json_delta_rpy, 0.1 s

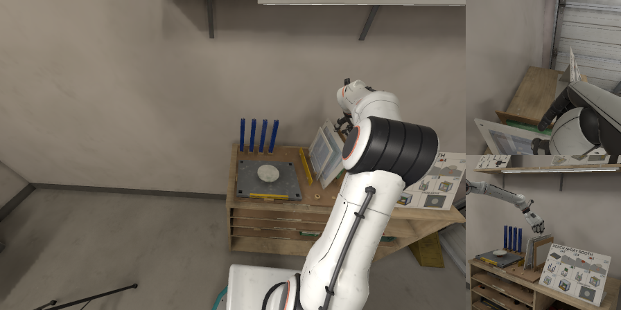R 766 -319 315, 48 10 -87, -9 -98 -16, 6, tips 22 46 176, 22 83 178, 8 62 105, -14 57 94, -30 56 84. Base. Camera 24 162 821, 72 6 -70, 8 -100 0

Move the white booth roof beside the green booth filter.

{"arm": {"position": {"x": 1.5, "y": -3.6, "z": 0.1}, "thumb": {"thumb_x": 0.2, "thumb_y": 1.6, "thumb_z": -0.3}, "index": {"index_x": 0.1, "index_y": -3.4, "index_z": -0.3}}}
